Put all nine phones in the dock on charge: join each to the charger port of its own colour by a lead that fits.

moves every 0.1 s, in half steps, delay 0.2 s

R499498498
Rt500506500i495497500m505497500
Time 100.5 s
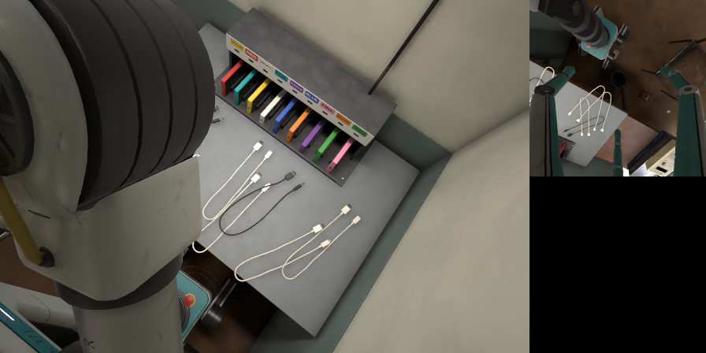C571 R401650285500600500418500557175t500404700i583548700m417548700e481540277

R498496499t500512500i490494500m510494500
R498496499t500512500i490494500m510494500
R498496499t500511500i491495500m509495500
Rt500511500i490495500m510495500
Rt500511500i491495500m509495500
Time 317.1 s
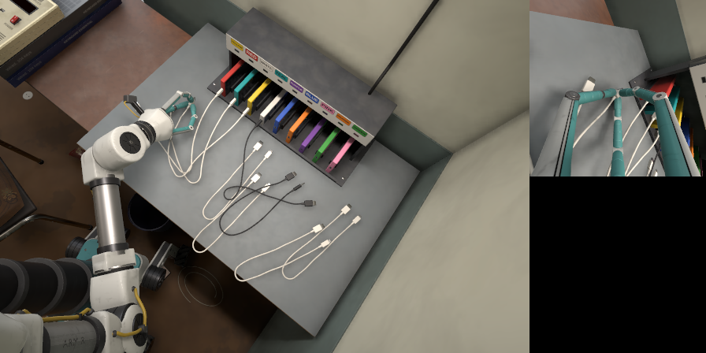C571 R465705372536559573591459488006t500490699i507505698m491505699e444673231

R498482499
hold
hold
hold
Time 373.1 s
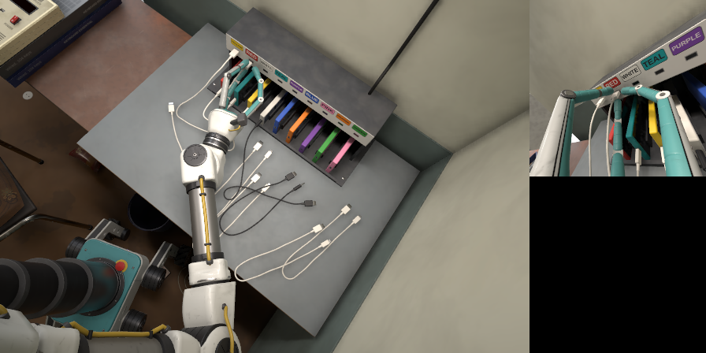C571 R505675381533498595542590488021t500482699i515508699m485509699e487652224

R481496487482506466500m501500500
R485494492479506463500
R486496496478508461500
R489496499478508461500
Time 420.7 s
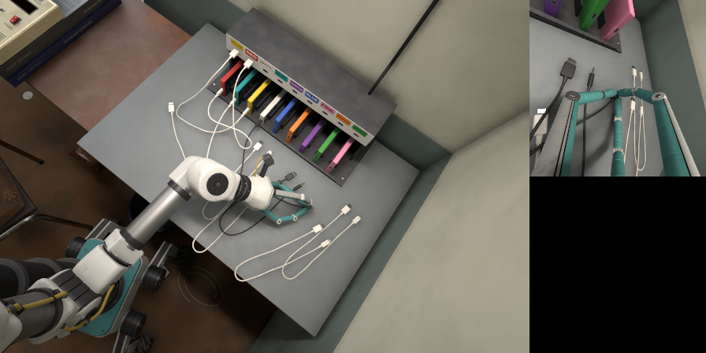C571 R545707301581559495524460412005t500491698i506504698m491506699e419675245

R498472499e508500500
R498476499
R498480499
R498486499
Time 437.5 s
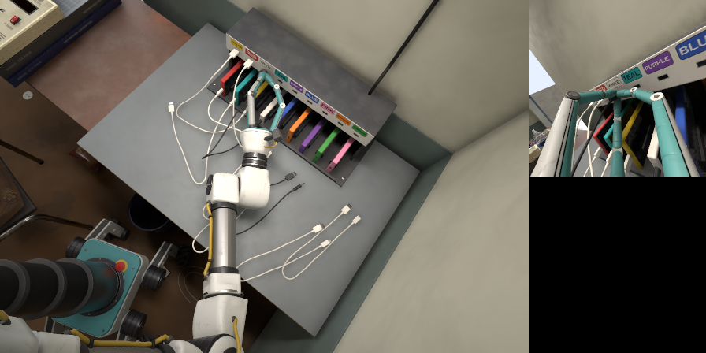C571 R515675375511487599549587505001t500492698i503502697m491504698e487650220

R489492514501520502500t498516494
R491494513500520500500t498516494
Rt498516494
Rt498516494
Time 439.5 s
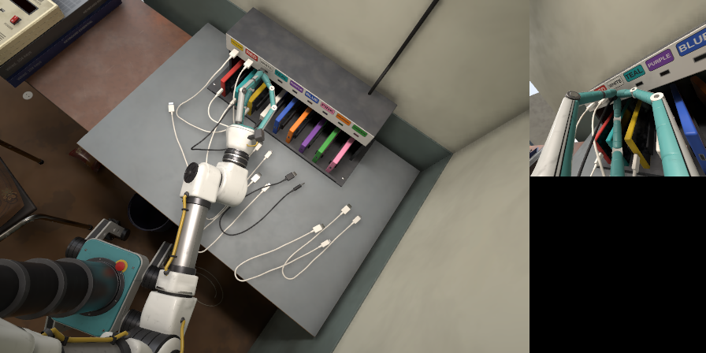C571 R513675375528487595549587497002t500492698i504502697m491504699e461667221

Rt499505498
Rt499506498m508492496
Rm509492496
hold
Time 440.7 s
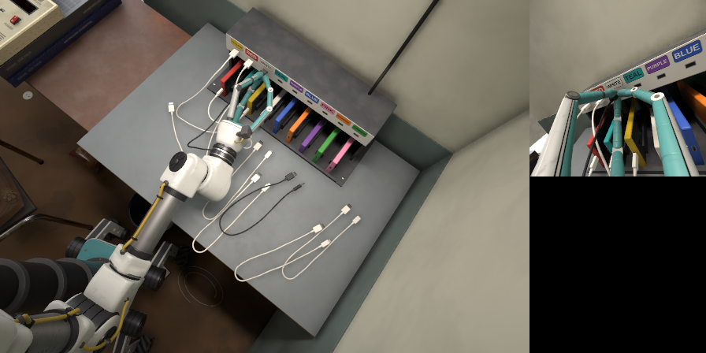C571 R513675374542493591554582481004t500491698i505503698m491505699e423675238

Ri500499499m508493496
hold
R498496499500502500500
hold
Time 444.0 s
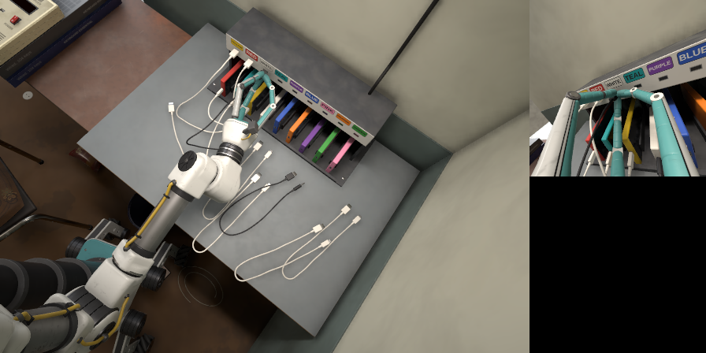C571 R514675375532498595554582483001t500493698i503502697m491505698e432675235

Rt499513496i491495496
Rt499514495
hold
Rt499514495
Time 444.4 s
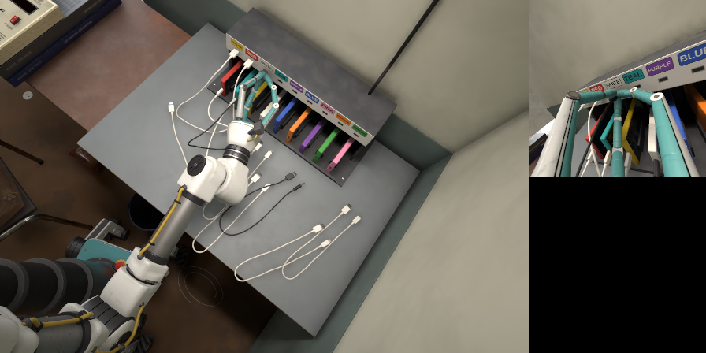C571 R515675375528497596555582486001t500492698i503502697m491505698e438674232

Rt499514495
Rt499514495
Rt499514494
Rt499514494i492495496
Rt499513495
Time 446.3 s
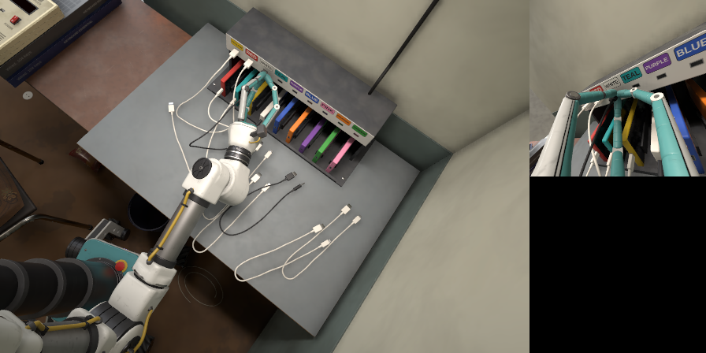C571 R515676375528494596550586490001t500492698i503502697m491505698e441674231

Rt499514495
Rt499514495
Rt499514495
Rt499514495
Rt499515494m519484490
R501492510t498516494
Rt498515494
R501492512t498515494
R501492512t498515494
Rt498515495
Rt499515495
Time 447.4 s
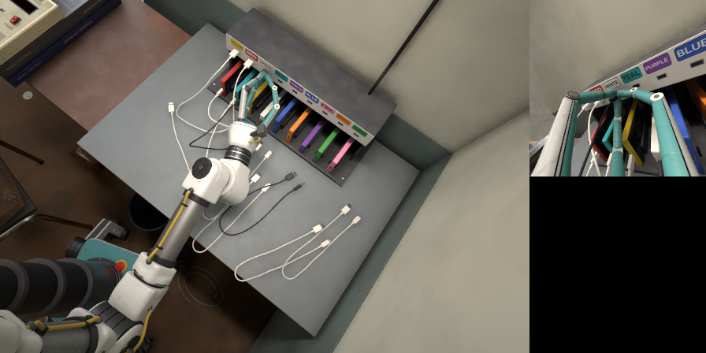C571 R515676375528495596550586490001t500493698i503502697m491505698e441674231

Rt499515495
Rt499515495
Rt499515495
Rt499515494
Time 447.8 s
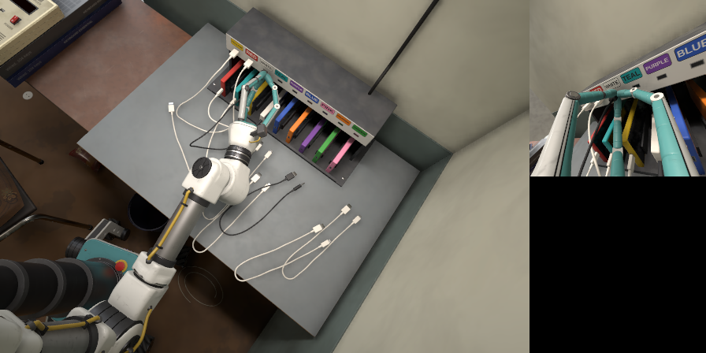C571 R515675375528495596550586490001t500492698i503502697m491505698e441674231

Rt499515494m518484491
Rt499516494
Rt499515494
Rt499515494
Rt499515494m518483491e510500505
Rt499515495e527496494
Rt499515495e545490485
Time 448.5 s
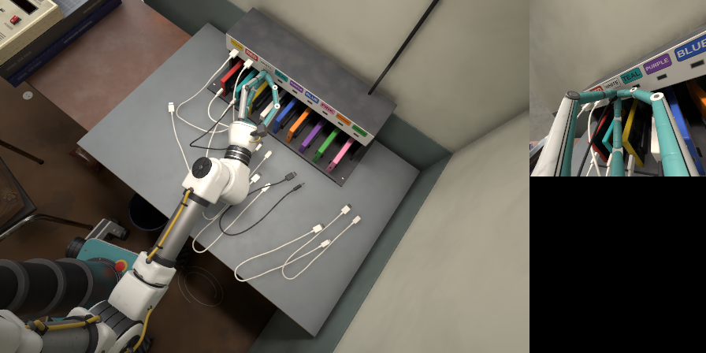C571 R515675375528495596550586490001t500492698i503502697m492505698e441674231

Rt499515494e553488480
Rt499516494i490495496e550486485
Rt499516494e541488490
Rt499514495i491496496m516485492e534490494
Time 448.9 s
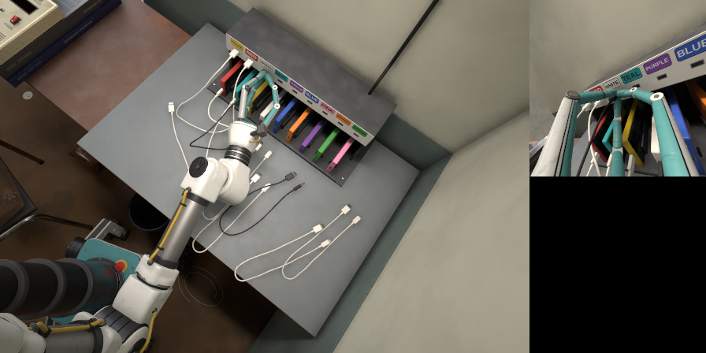C571 R515675375528495596550586490001t500492698i503502697m491504698e447672228

R500494506t499506498i496498498m507493497
R497496503t500499500i501500500m500500501
R496496499m499500500
R494496495t500498500i502501500m499500500
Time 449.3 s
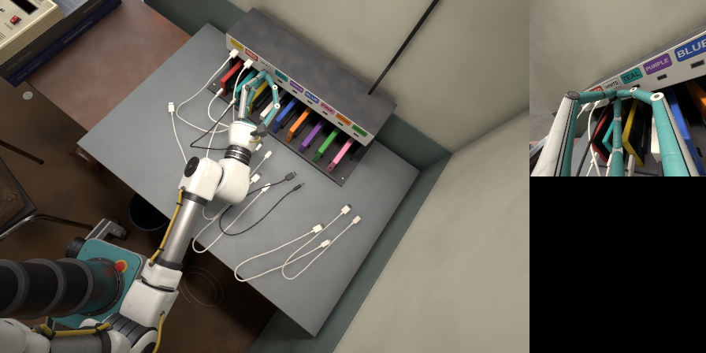C571 R515675375528495596550586490001t500492698i503502697m491505698e449671226

R490496488t500498500i502501500m499500499
R486496481t500496500i503502501m497501500
R481496477495502491500t500494500i508505501m494503500e476504482
R476494476487506479500t500495501i509505502m495503501e450510492
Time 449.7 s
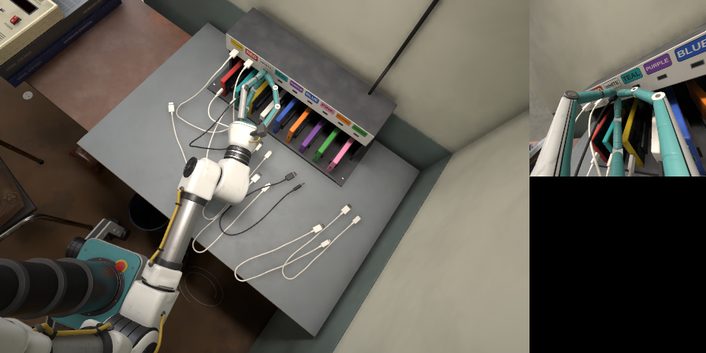C571 R515675375528494596550586490007t500489698i505503697m489506698e449671225

R475494480482510468500t500496501m498502501e430514504
R479496485479512463500i504502501e423516516
R485494492477512459500e428514525
R489496497477512459500e432512530
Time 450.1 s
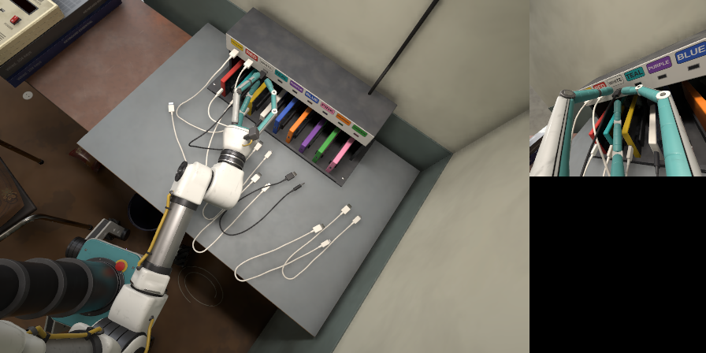C571 R512675372530497595557581484021t500483699i514508699m484509699e442673224

R490496501477512459500
R490496503477512459500
R490496503476512459500
R490496503476512459500
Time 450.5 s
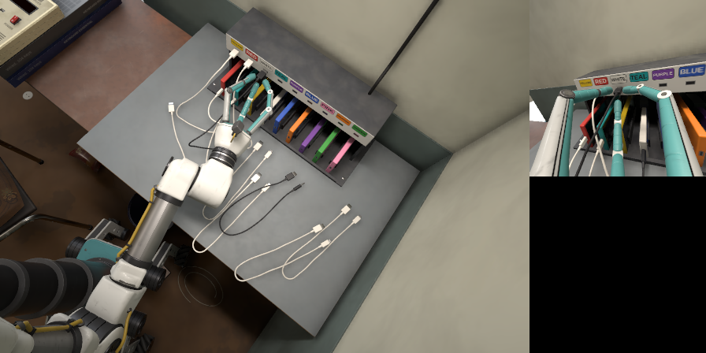C571 R511675371537502593573561469023t500482699i516509699m484509699e428675230

R490496503476510459500
R490496503477510459500
R490496503477510459500
R490496503477512459500
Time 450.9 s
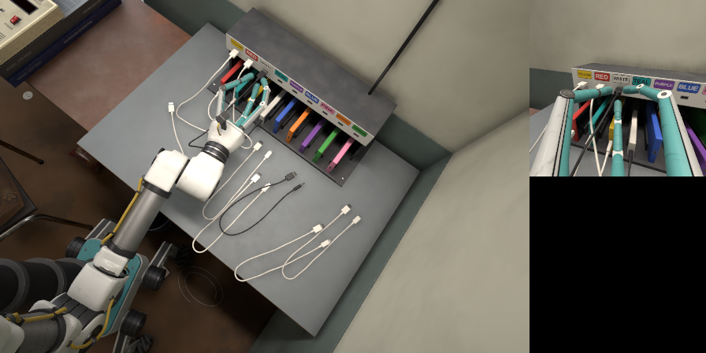C571 R510675371543506590581541459023t500482699i516509699m484509699e421675235

R488498503477512459500
R489498505477512459500
R490498503482510468500
R494496502488506481500
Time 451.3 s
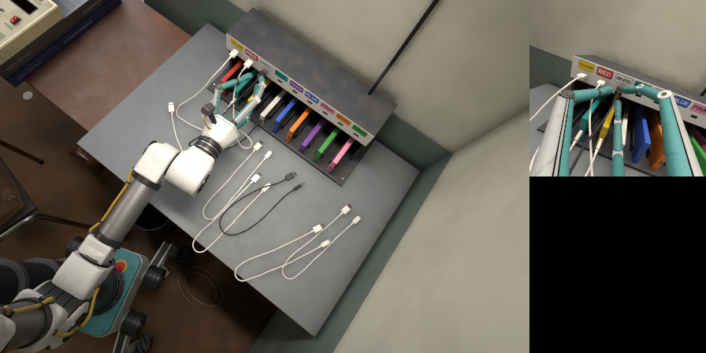C571 R509675372549507587585517450023t500482699i516509699m484509699e413675241

R496498499
hold
hold
hold
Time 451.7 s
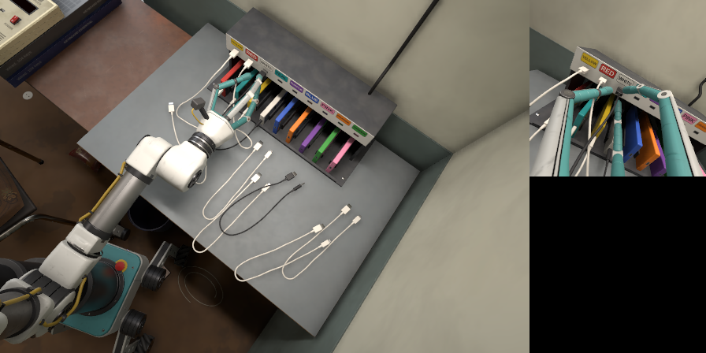C571 R509675372554507584584500446023t500482699i516509699m484509699e407673245

hold
R499498498t500503500i498499500m502498500
R501498498502500499500t500505499i493496498m507496498
Rt500501500i499500500m501499500
Rt500505499i494497498m507496498
Rt500499501i502501501m498501501
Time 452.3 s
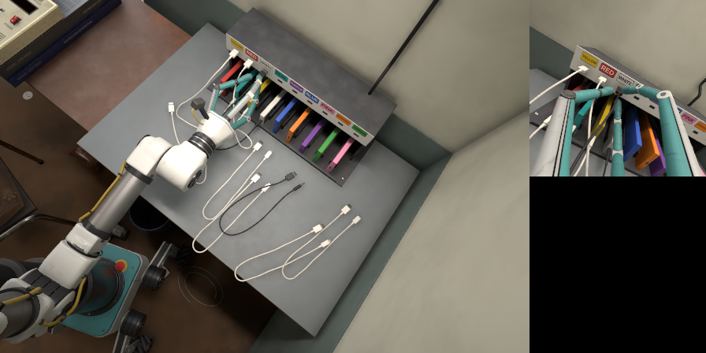C571 R509676372554507584584500446014t500486699i512506698m488507698e407674245

hold
Rt500502501i499499502m501499502
Rt500505500m503498501
Rt500505500i496498500m504498500
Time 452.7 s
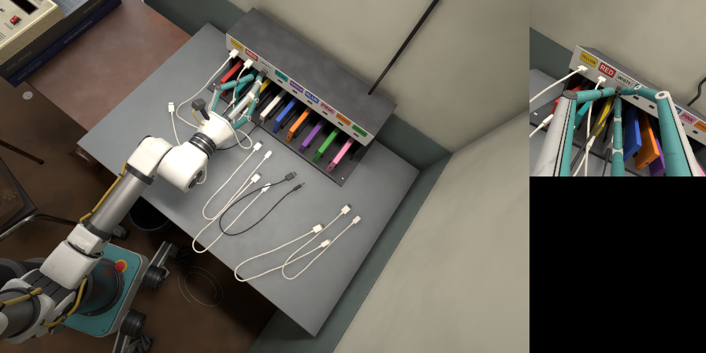C571 R509676372554507584584500446016t500485699i512507699m488507699e407674245

Rt500504499i495497498m505497498
Rt500511496i486492494m514492494
Rt500500501i500500501m501500500
Rt500498501m499501501
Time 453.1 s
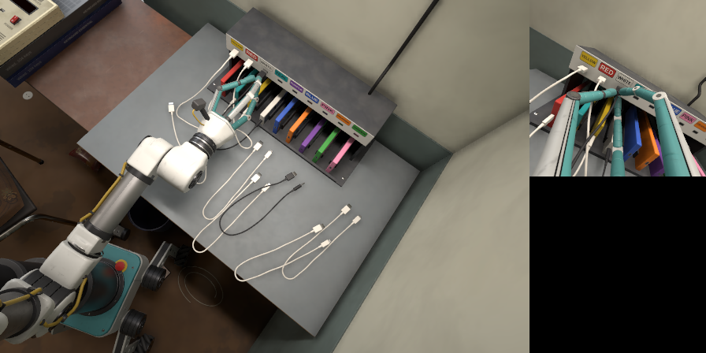C571 R509676372554507584584500446003t500492699i507504698m493504699e407674245

Rm498501501
hold
R500496500
R501496502
R503496503
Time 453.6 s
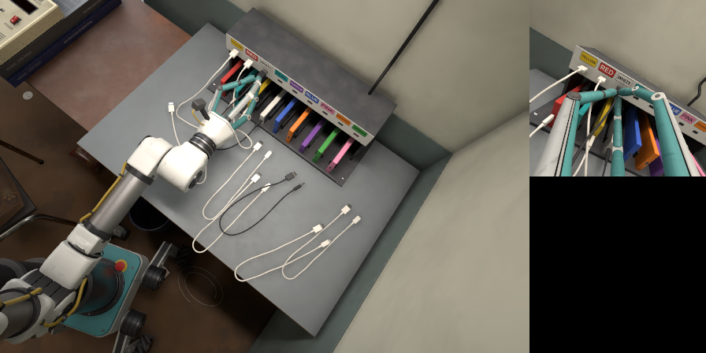C571 R509676372554507584584500446005t500491700i508504700m492504700e407674245

R504498505
R506496505
R506496505
R506494507m501500500
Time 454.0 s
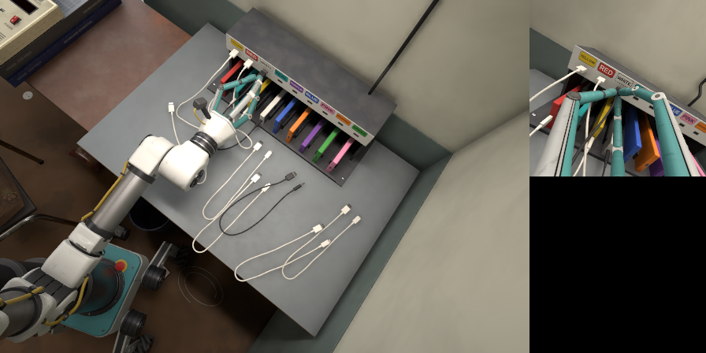C571 R510676373554507584584500446005t500491700i508504700m492504700e408674246

R509494508t500505500i499500500
R509494510
R511496509
R512496511t500505500
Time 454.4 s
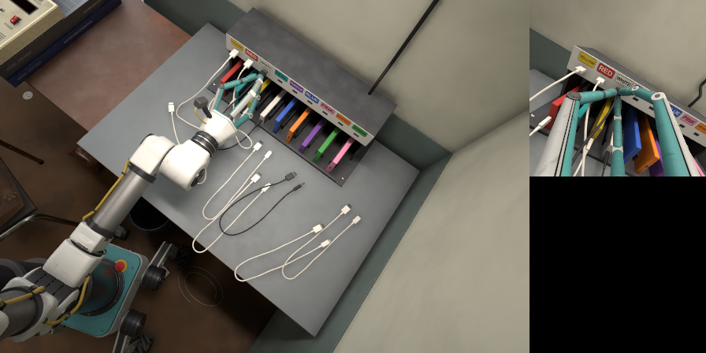C571 R510675373554507584584500446004t500493699i508505700m492505700e409674246

R514498513t500507498i490494496m510494496
R514498513
R515498514t500507497i489494495m511493495
R517498516t500508497i488494495m512493495
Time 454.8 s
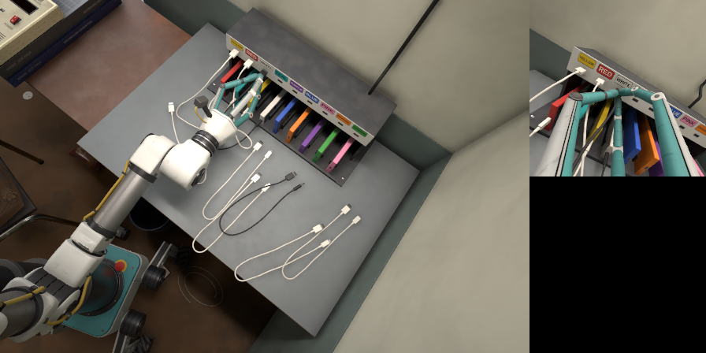C571 R511675373553507584584500446001t500494699i506503699m493504699e410674246

Rt500510497i487493495m514493495
Rt500511497i485493494m515492494
Rt500512496i484492493m516492493
Rt500514496i483492493m518492493
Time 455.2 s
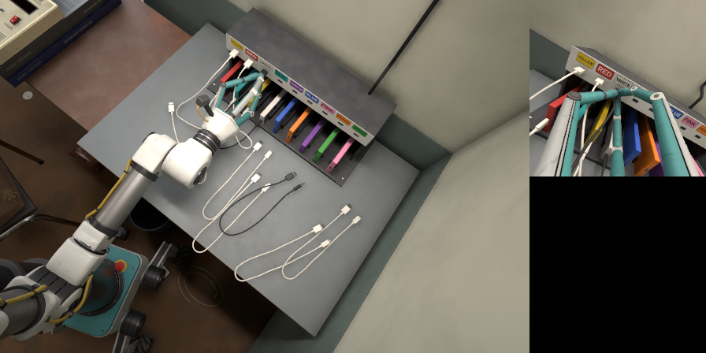C571 R511675374553507584584500446001t500493698i506502699m493502699e411674247

Rt500515495i482491492m519491492
Rt500516494i480490491m520490491
Rt500517494i479490490m522490490
Rt500518493i478489489m523489489
Rt500519493i476488489m524488489
Rt500520492i475487488m525487488
Rt500521492i474487487m527487487
R508496506t500522491i473486486m528486486
R504498499i472486486
R498500494t500521492i473487487m527487487
R495500489i474487487
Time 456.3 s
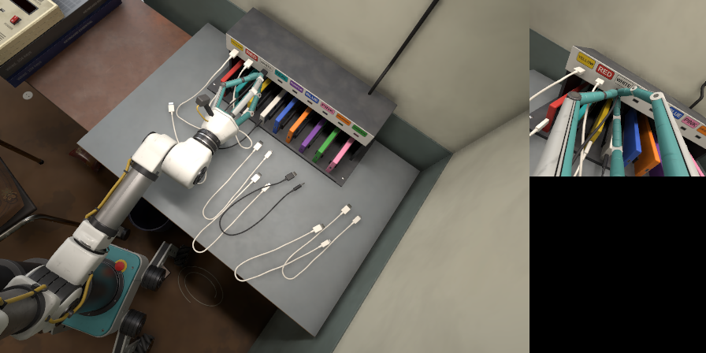C571 R511675374553507584584500446000t500494698i506501699m493502699e411674247

R492500488t500520492m526488487
Ri475489488m526488488
Rt500517493m525491489
hold
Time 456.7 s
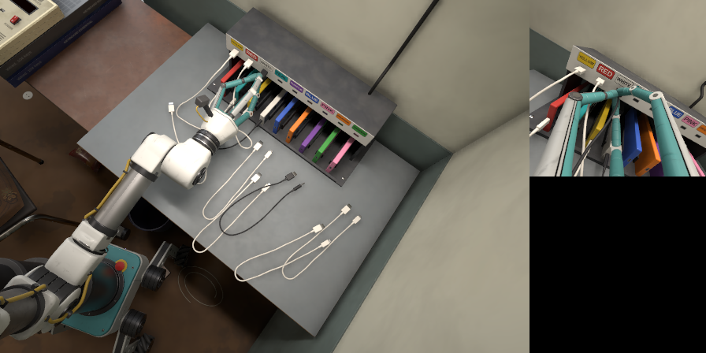C571 R511675374554506584584500446000t500496698i506500699m493499698e409674246

hold
R497498490
hold
Ri476489488
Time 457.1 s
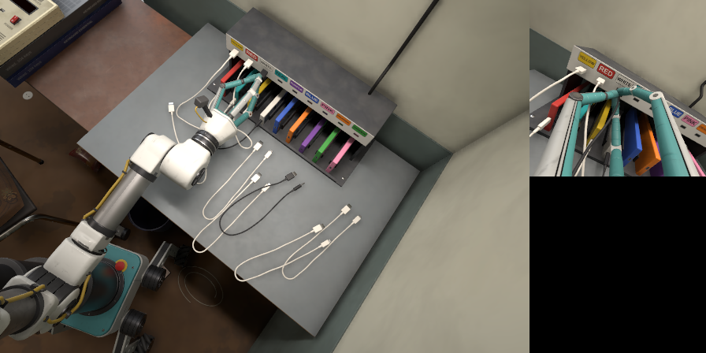C571 R510675373554506584584500446000t500496698i506501699m493499699e409674246

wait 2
Rt500513494i479490490m521493490
R501498496t500502498i491497495m509499495
Rt500490501i505505500m496507500
Rt500486502i510508501m491510501
R498496492i512510502m490512502
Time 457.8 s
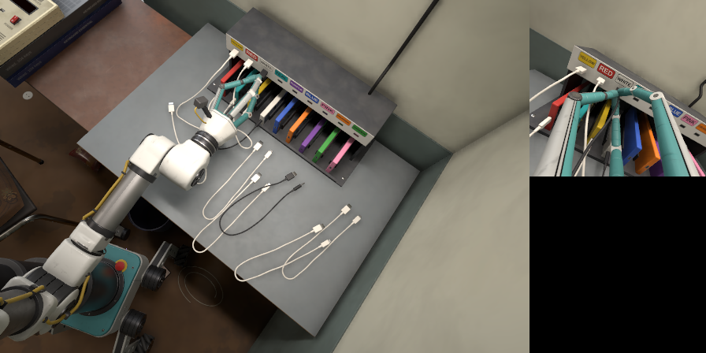C571 R510675373554507584584500446000t500494697i506501698m492499698e409674246

R493494492i507506501m493506501
R489490484i502502500m498501500e505502480
R487486477i499499500e502502472
R485480465m501499500e499500461
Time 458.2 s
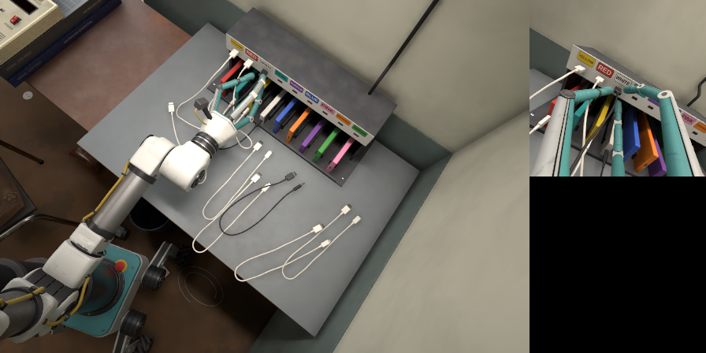C571 R510675372554507584584500446025t500482699i517510700m483510699e408674245

R482476453499498498500t500501500i498498500m502499500e499500448
R473474437491488497500t500503499i496498499m503498499e534502402
R463476423482476495500t500509497i489494496m511494496e581498357
R453478418475466493500t500502499i497498499m503498499
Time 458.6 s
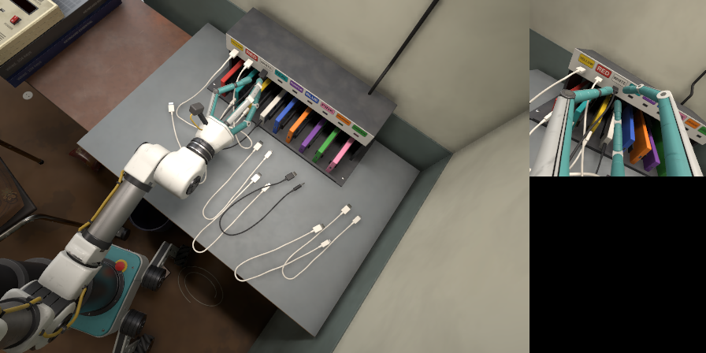C571 R508673367554507584584500446022t500483699i515508700m485509699e408674240

R441482421473462493500t500497501i503502501m498501501
R432488432471460492500t500495502m495503503
R424492441471460492500
R419498451469460493500
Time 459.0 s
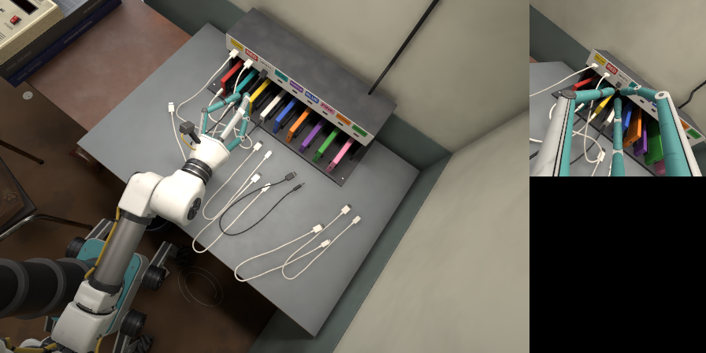C571 R499670353537518591593490464018t500484699i513508699m487508699e426671210

R415504460469460493500
R415512473469460493500
R416518483469460493500
R417526493471460494500
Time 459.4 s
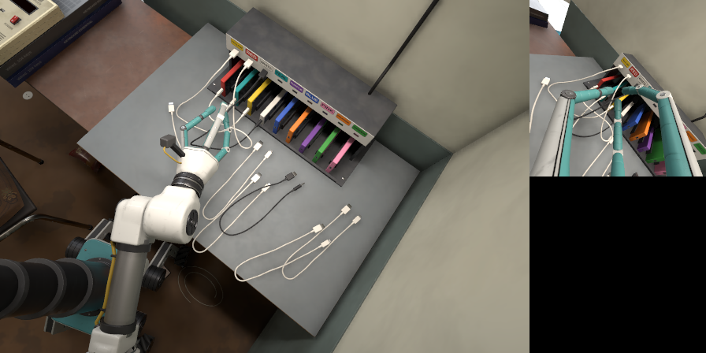C571 R485672347518533593597482487019t500483699i514508699m486508700e445662194

R418532503471460494500e635444504
R421542515469460493500e634450529
R424550524469460493500e628456554
R432560537469460493500e619464578
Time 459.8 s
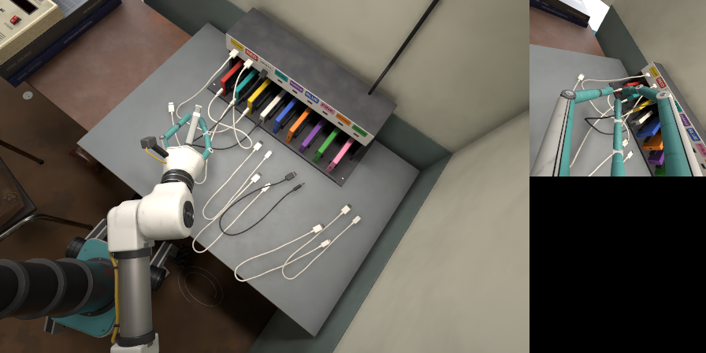C571 R471677347500547588597478512019t500483699i514508699m486508700e464655193

R438568545469460493500e607472594
R451568548473464493500e589478599
R466562548476470495500
R476550538482476495500
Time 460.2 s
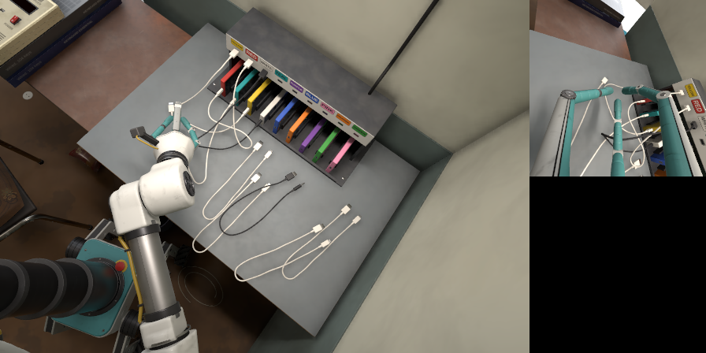C571 R460689353485561577591478535019t500483699i514508699m486508700e480651207

R482536530486482496500
R487524520491488498500
R489516514494492500500
hold
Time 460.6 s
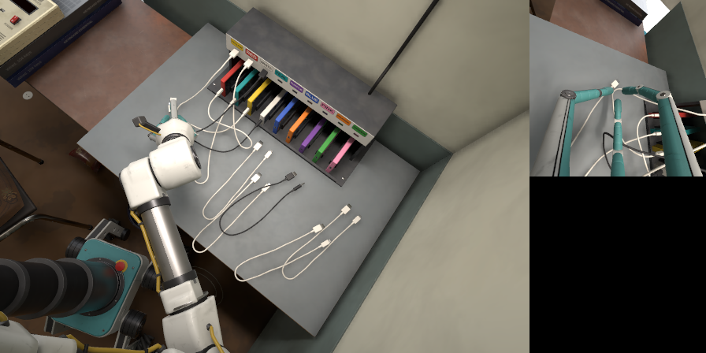C571 R457697358478568570586480547019t500483699i514508699m486508700e487650218

hold
hold
hold
hold
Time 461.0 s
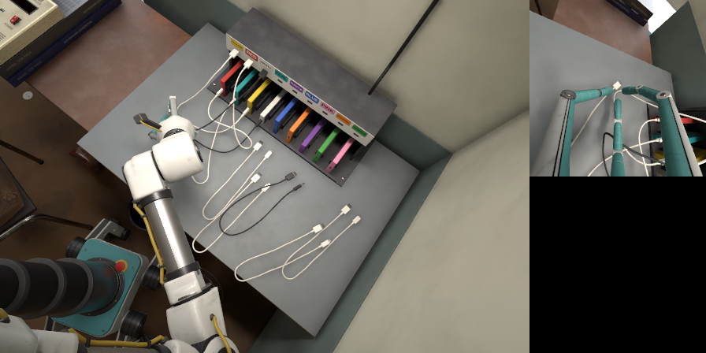C571 R456698359476569568585481549019t500483699i514508699m486508700e488650220

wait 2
R497502509502500493500m501499499
R494506521502500487500t500505498i494496498m508495497
R489512534503500480500t500502500i499499500m502499500
R486516544503500476500t500503499i496498499m503498499
R487524548504498472500t500509497i489494496m510494496
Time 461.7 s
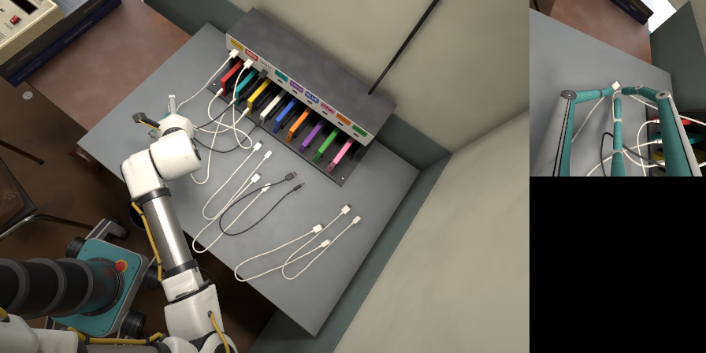C571 R456699362480570569584476549011t500487698i510506698m491505698e485653222

R486530544506498471500t500500501i499500500m501500500
R489530533505498476500t500504499i494496498m507496498
R491526519505500480500t500495503i506503503m494504503
R494520508t500497501i505503502
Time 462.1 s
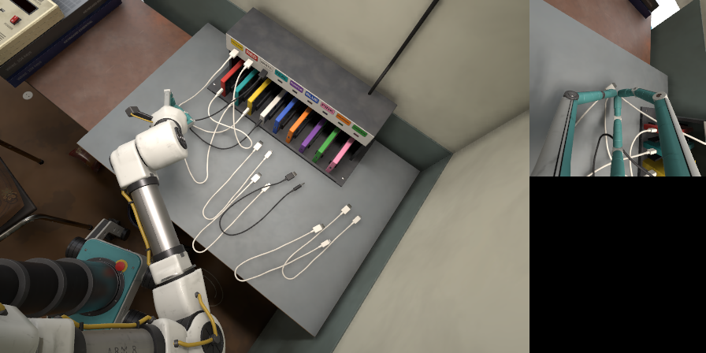C571 R455703368489571570580465549004t500490698i507504697m494503697e480657228

R495514504
R496508501t500499500
R494504500
R487502498
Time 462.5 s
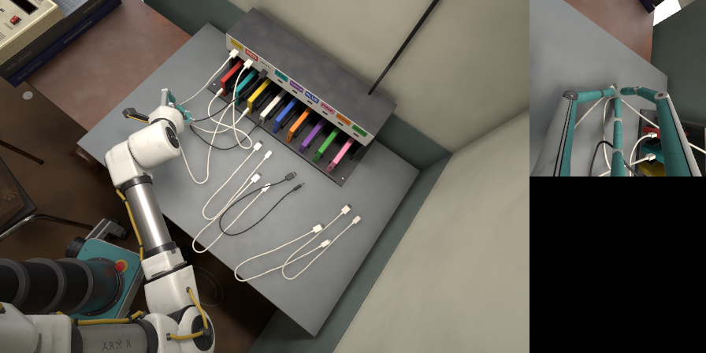C571 R455706370493570571577459548012t500488699i511507699m489506699e476661230

R480502495
R473500493t500496501
R471500494t500496502
R476500495t500495502
